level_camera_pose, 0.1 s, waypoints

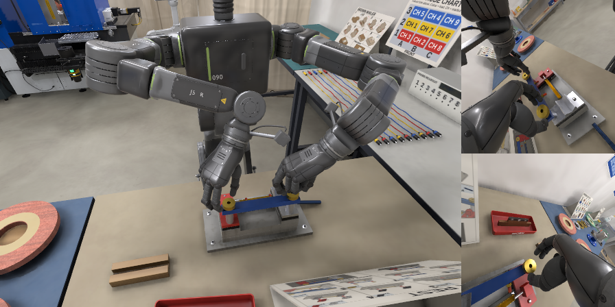R -27 464 398, 0 100 0, -65 0 -76, 40, tips 15 19 124, 23 74 125, 6 74 125, -10 40 66, -21 39 59. L 143 463 428, 0 100 1, 100 0 6, 38, tips 15 -20 124, 24 -73 125, 7 -73 126, -10 -41 66, -21 -39 59. Base. Camera 638, -2 63 78, 100 3 0
R493616350500600500435500424040t500500500i500500500m500500500r500500500l500500500 L536616357500600501600500506038t500500500i500500500m500500500r500500500l500500500 B500500500

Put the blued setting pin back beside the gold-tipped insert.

R487615349499600500453500412040t500499500 L538613359499600502598500522031t500497500i500504500m500504500 B499500500
